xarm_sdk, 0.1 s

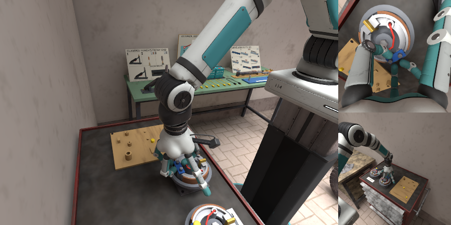R 612 11 63, -12 -1 -99, 99 -10 -12, 25, tips 0 -20 132, 111 -36 131, 12 16 133, -12 16 133, -110 -36 132. Base. Camera 811 324 476, -39 -76 -52, -90 43 5
arm.set_servo_cartesian([611.8, 11.2, 62.7, -172.9, 1.4, 84.2])
arm.set_gripper_position(132)
arm.move_thumb(0.0, -20.4, 132.3)
arm.move_index(110.6, -36.1, 131.2)
arm.move_middle(12.0, 16.0, 132.6)
arm.move_ring(-12.2, 16.3, 132.6)
arm.move_little(-109.5, -35.7, 132.2)
base.move(0.0, 0.0, 0.0)

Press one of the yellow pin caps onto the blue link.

arm.set_servo_cartesian([611.3, 10.8, 68.7, -172.9, 1.4, 84.2])
arm.set_gripper_position(134)
arm.move_thumb(0.0, -20.5, 132.2)
arm.move_index(113.1, -37.0, 128.7)
arm.move_middle(12.0, 16.2, 132.5)
arm.move_ring(-12.2, 16.5, 132.6)
arm.move_little(-113.5, -36.5, 128.3)
base.move(0.1, -0.1, 0.0)
